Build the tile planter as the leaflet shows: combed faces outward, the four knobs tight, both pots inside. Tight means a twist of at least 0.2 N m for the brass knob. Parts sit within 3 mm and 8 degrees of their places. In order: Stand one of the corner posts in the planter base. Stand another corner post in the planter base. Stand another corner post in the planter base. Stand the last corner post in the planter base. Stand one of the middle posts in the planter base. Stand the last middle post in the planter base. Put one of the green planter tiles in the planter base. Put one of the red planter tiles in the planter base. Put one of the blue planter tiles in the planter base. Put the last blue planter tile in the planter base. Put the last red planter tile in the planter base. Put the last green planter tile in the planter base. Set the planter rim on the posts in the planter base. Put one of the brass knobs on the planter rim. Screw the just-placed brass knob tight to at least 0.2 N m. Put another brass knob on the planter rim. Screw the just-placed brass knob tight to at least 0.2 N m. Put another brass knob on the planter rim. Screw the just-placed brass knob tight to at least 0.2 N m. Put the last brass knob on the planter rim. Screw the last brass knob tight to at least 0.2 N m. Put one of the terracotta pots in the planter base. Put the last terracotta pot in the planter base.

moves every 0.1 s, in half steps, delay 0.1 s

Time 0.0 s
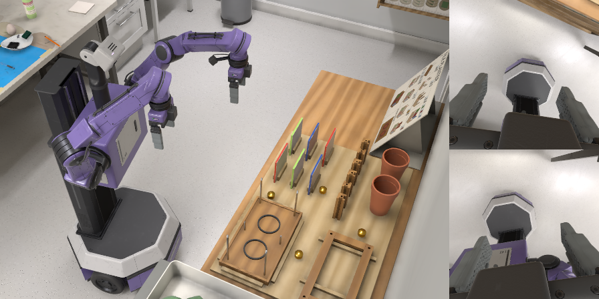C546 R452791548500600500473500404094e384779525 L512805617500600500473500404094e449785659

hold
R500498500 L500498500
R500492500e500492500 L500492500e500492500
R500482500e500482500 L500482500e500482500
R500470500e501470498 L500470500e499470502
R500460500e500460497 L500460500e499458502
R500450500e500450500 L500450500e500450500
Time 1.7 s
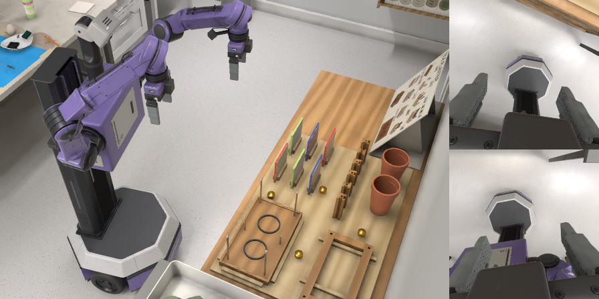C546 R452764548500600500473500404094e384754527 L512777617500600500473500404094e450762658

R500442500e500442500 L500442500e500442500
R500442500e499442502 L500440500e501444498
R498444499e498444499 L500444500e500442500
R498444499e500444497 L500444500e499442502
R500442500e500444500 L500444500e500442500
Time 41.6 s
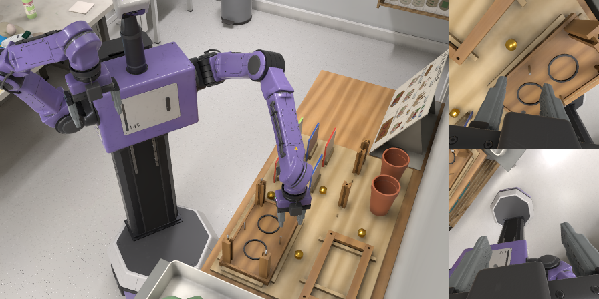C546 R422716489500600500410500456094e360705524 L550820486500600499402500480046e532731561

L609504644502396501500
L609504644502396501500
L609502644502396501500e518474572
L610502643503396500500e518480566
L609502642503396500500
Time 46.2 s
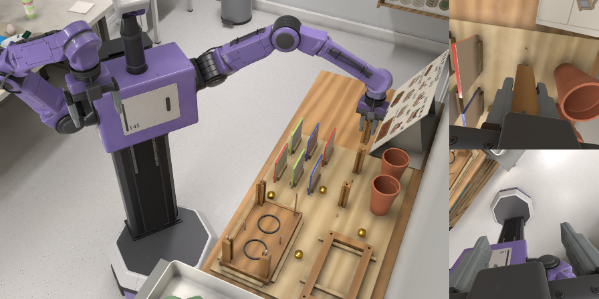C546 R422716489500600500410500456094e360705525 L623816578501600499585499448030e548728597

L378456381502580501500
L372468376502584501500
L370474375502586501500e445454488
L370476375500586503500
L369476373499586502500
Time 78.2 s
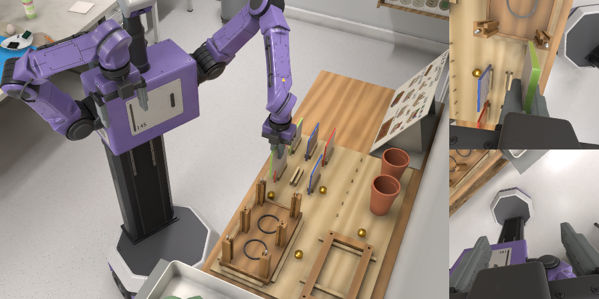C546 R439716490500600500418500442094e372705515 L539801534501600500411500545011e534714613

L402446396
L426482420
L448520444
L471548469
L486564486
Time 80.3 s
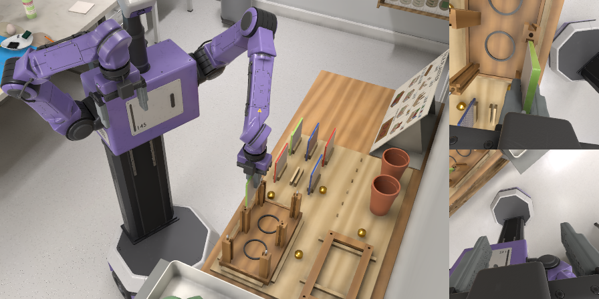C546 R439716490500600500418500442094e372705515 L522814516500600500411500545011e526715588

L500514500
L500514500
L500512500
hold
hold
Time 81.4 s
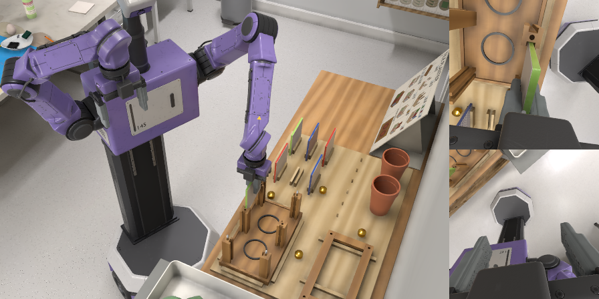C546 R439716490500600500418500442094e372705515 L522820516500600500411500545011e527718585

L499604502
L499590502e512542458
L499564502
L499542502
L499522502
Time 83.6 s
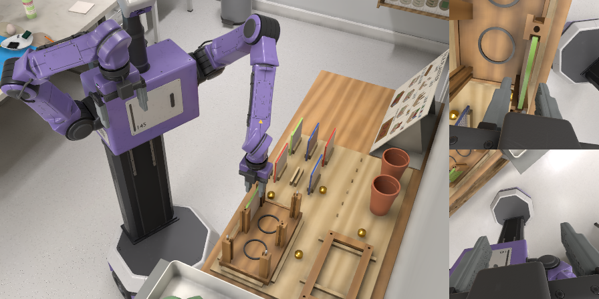C546 R439716489500600500418500442094e372705515 L524825521500600499411501545034e528719585

L567472636e530484636
L574490646503500500500e529494644
L572498645
L554502617
L535502583
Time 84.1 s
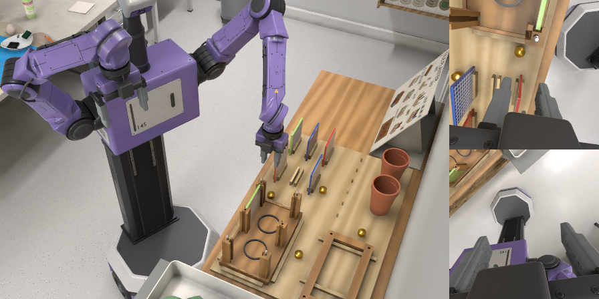C546 R439716490500600500418500442094e372705515 L538819547500600499411501545034e534714612

L524502556
L521502543
L519500539
L518500538502500501500
L511502540503502505500e460466493
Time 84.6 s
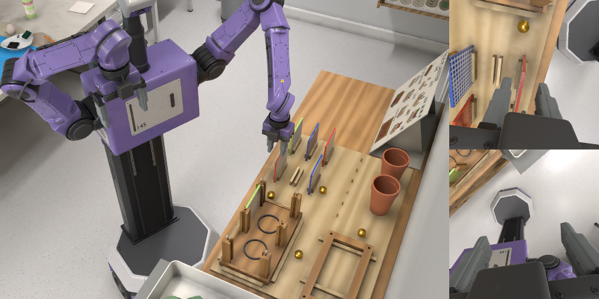C546 R439716489500600500418500442094e372705515 L544820557500600500411500545034e535715625

L517504540502500501500e412430437
L526516547e411430429
L533528548e447460451
L527542540
L518548528498500499500
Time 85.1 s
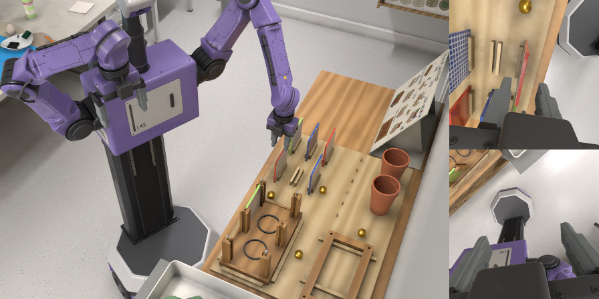C546 R438716489500600500418500442094e372705515 L548823566499600500411499545034e523707618

L509538515
hold
hold
hold
hold
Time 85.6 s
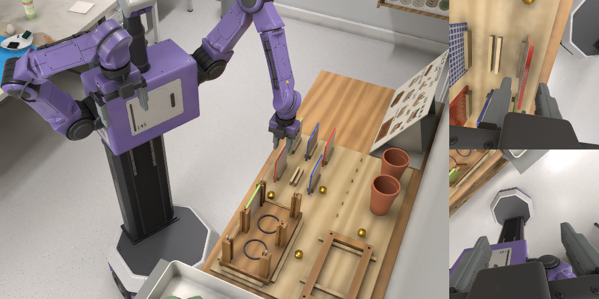C546 R439716490500600500418500442094e372705515 L549828569500600500411500545034e525708615

hold
hold
L502504501
L499520502
L499542502
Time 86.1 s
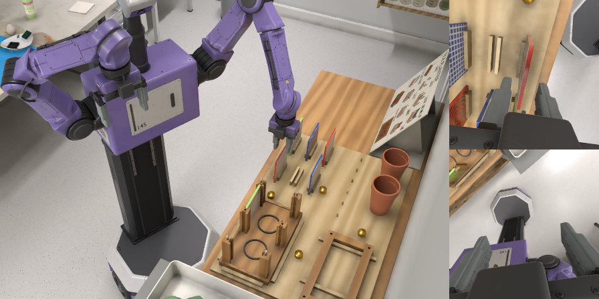C546 R439716490500600500418500442094e372705515 L549829569500600500411500545034e525708615

L499570502
L502590501
L502586501
L500570500
L499544502
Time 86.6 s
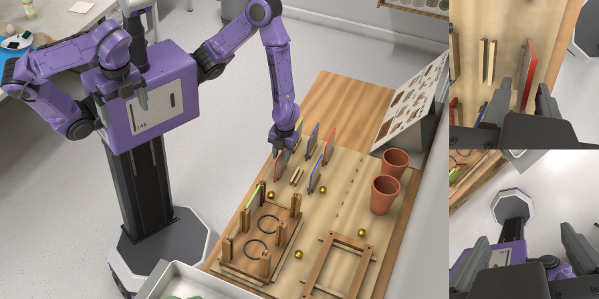C546 R439716490500600500418500442094e372705515 L550841569499600500411499545034e531713606

L497524500
hold
L500504500500500500466
hold
hold
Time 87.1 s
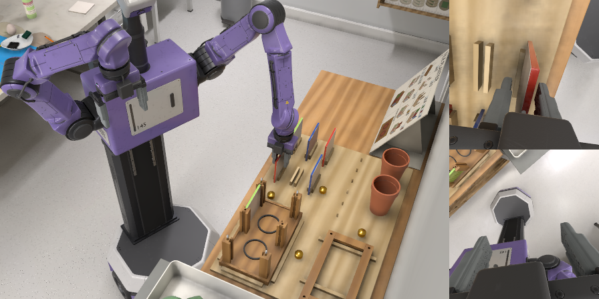C546 R439716490500600500418500442094e372705515 L549847569500600500411500545017e534716601

hold
L499496502
L499474502
L500442500
L500398500
L498366499
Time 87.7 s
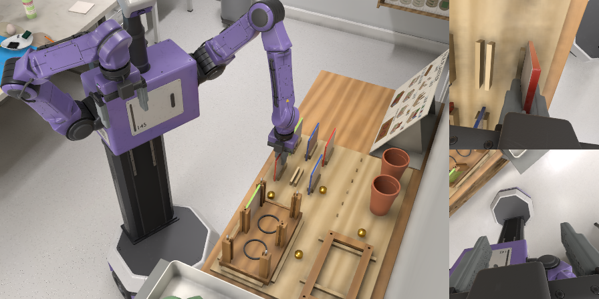C546 R439716489500600500418500442094e372705515 L550844569500600500411500545011e532714604

L496366499e420444574
L493384499e383438497
L495402496e347440421
L496412489e325456376
L486412457e326480372
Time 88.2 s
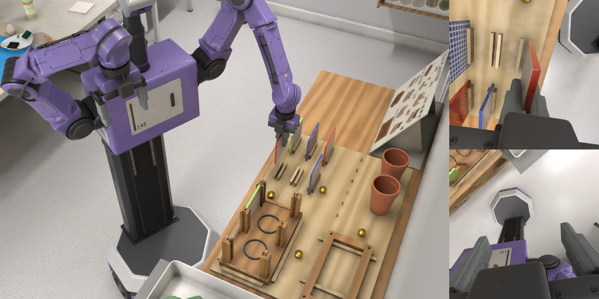C546 R439716490500600500418500442094e372705515 L549821570499600500411499545011e514702611

L470414423e335506379
L449434386e376516408
L433460362e436516445
L423482345e493510474
L421492339e530506483
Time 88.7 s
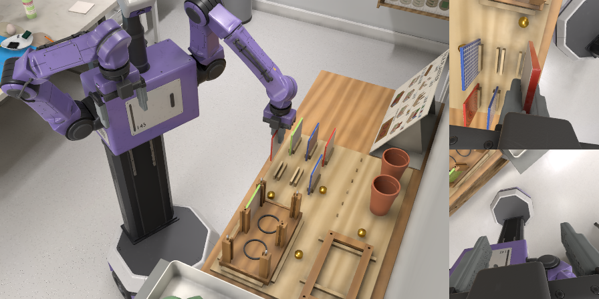C546 R439716490500600500418500442094e372705515 L542806555500600500411500545011e485701591

L420492336e549510478
L419492334e551518464
L416492335497500500500e552528452
L414492333e548538439
L416492335e544548428
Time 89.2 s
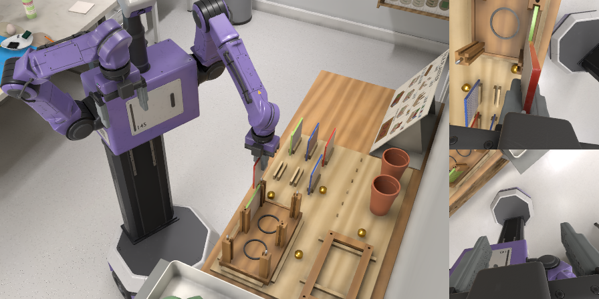C546 R439716490500600500418500442094e372705515 L526805524500600501411499546011e492704585

L419492337e536558418
L429508356e526564418
L439528382e524568424
L458546422e518558440
L476556454e520546460
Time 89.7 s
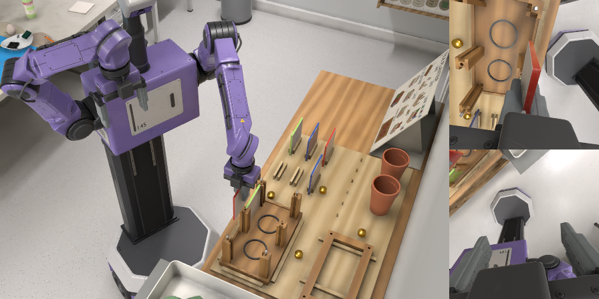C546 R439716489500600500418500442094e372705515 L512804496500600501411500546011e498715569

L491546480e516528477
Le512514489
hold
hold
L497500500
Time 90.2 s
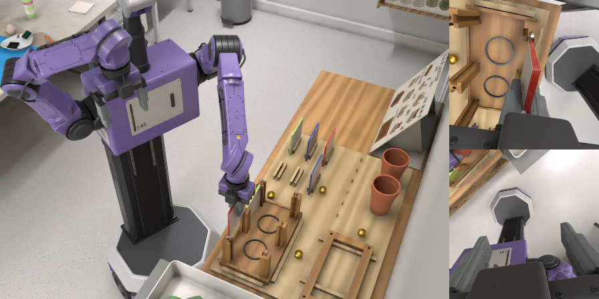C546 R439716490500600500418500442094e372705515 L508813488500600500411500545011e501721564

hold
hold
L500502500
L500504500
L500508500
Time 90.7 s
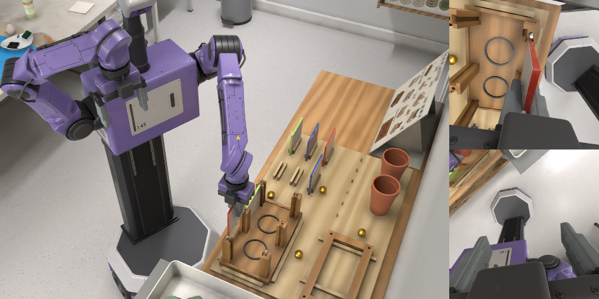C546 R439716490500600500418500442094e372705515 L507813488500600500411500545011e501721564

L500510500
L500512500
L500514500
L500514500
L499514502
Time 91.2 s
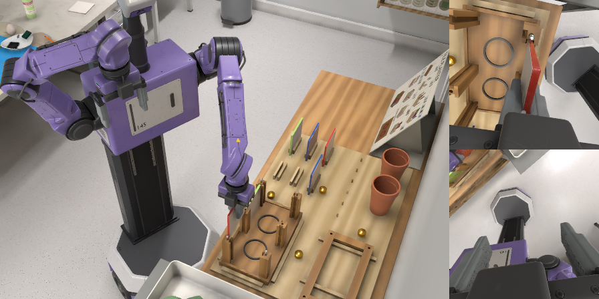C546 R439716490500600500418500442094e372705515 L508816488500600500411500546011e501722563

hold
hold
hold
hold
L500526500
L500556500e516526484
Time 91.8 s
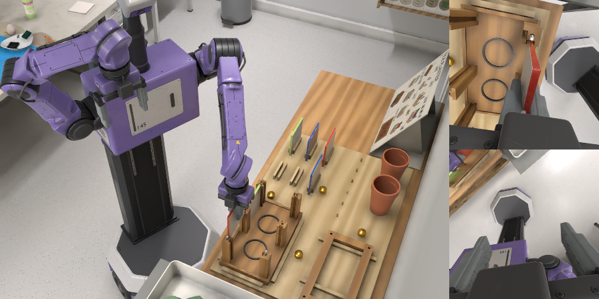C546 R439716490500600500418500442094e372705515 L507817488500600500411500546011e501723562

L500590500e526544475
L500606500
L502604501
L502590501e516548474
L499564502e517538483
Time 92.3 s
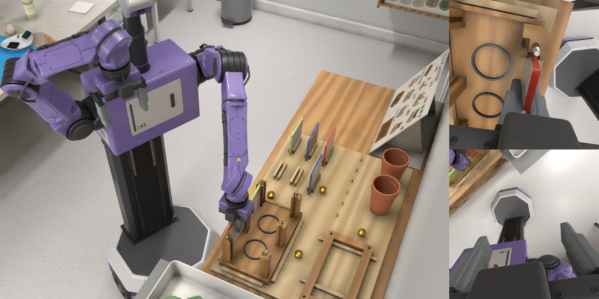C546 R439716489500600500418500442094e372705515 L508835488500600501411499546011e504731557

L499542502e516526490
L499522502e511514496
hold
hold
hold
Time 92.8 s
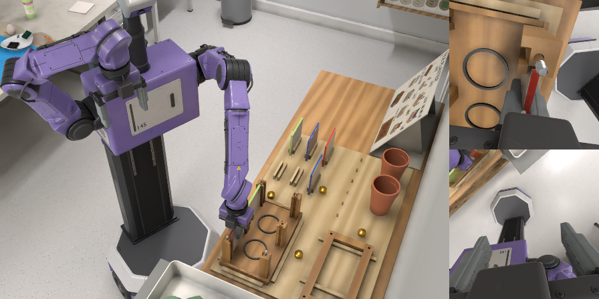C546 R439716490500600500418500442094e372705515 L507842488500600500411500545011e507736555

hold
L500502500500500500519
hold
hold
hold
L500486500
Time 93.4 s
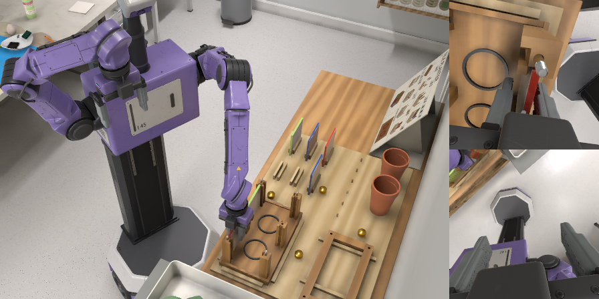C546 R439716490500600500418500442094e372705515 L507842488500600500411500545030e507736555

L500462500
L502426501
L503388503
L514374514
L533384535
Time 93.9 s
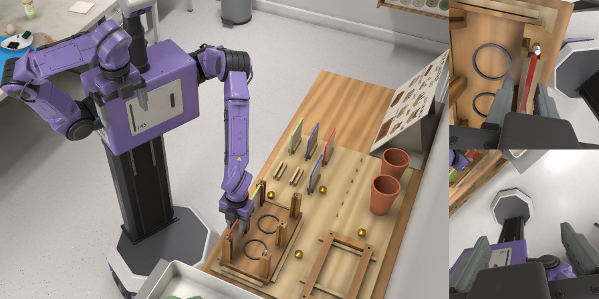C546 R439716489500600500418500442094e372705515 L508833488500600499411500545030e507731558

L561416561503500500504
L589452587
L610480606
L622498616
L624504620
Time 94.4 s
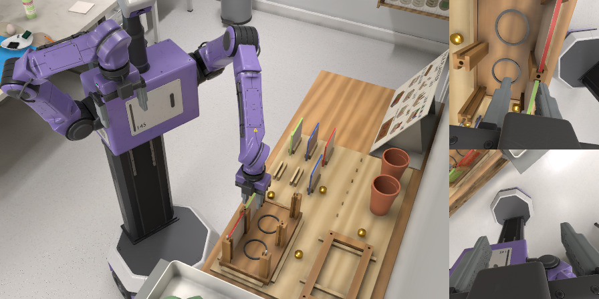C546 R439716489500600500418500442094e372705515 L523817502500600500411500545034e513719571

L624506623
L624508623500500500500
L626508624
L626508624
L626508624
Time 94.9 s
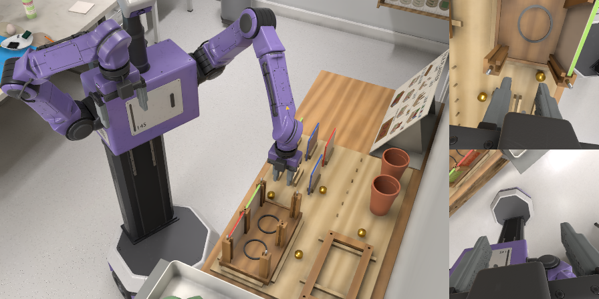C546 R439716490500600500418500442094e372705515 L548818525500600499411500545034e526714589

L624508623e553516590
L622508622e550520588
L610518609e544526575
L590532589
L563546565
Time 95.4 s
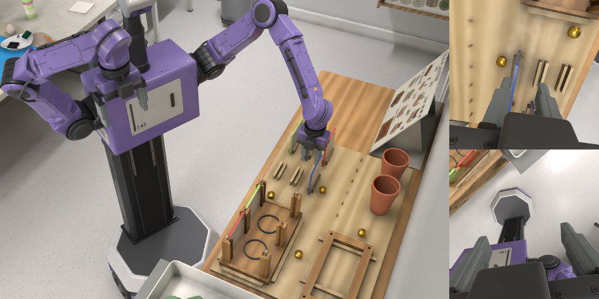C546 R439716490500600500418500442094e372705515 L572820548500600499411500546034e536717607

L538552536
L517546517
hold
hold
hold
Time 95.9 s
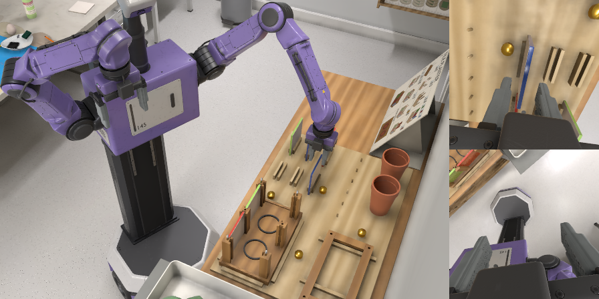C546 R439716490500600500418500442094e372705515 L578828554500600500411500546034e541722609

hold
hold
hold
L499520502
L499544504
L499574504
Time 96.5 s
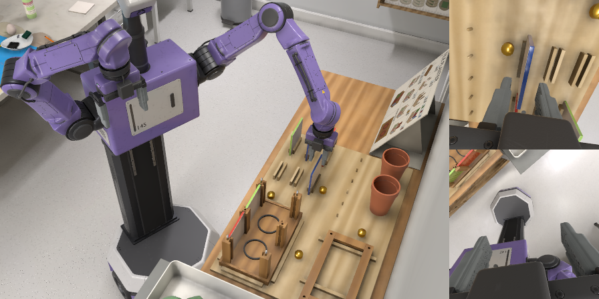C546 R439716490500600500418500442094e372705515 L579828554500600500411500545034e541722609

L497592503
L499586502
L500570500
L500544500
L499526502
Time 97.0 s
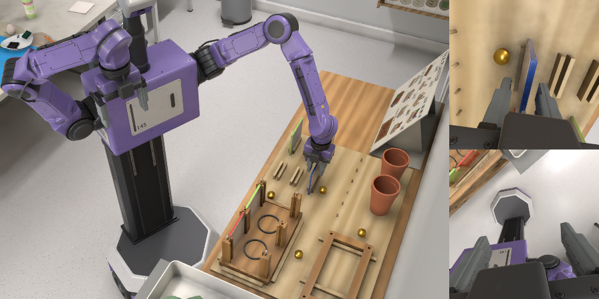C546 R439716490500600500418500442094e372705515 L578844554500600500411500546034e546729603

hold
L500504500500500500466
L500502500
hold
hold
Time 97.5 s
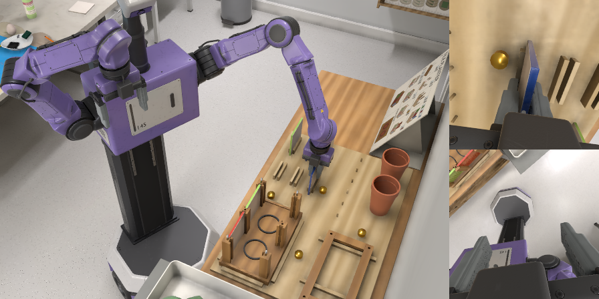C546 R439716490500600500418500442094e372705515 L578847554500600500411500545011e547731602

L500496500
L500474500
L500444500
L500400500
L497364500
L497340497500498500500e454436556
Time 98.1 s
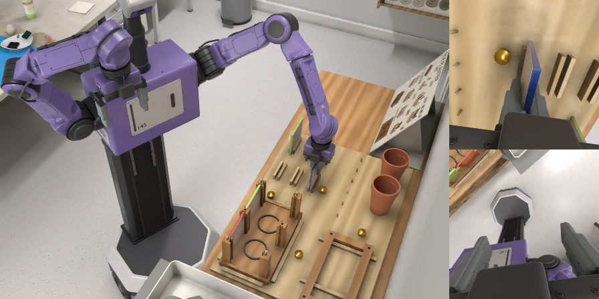C546 R439716489500600500418500442094e372705515 L579840554500600500411500545011e544727605

L492334491500496500500
L476356470502484501500
L457384442502470501500
L433422406502452501500
L416452379500440500500
